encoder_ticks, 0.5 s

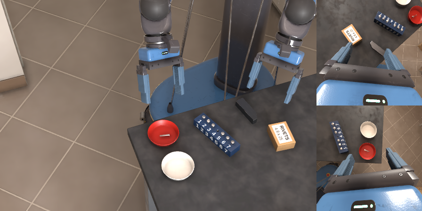R joints -26 13 98 8 -75 139, 566 58 133, 46 38 -80, 85 -43 29, 94. L joints 18 -25 131 9 -74 163, 390 279 100, 55 2 -84, 2 -100 -1, 94. Torso joints 737. Camera 1290 502 1171, -52 -33 -79, -52 85 -1
1747,2195,3158,2136,1199,3626,94,2249,1765,3534,2151,1209,3903,94,737

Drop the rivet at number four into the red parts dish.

1748,2190,3176,2136,1185,3627,94,2249,1765,3534,2151,1209,3903,94,737
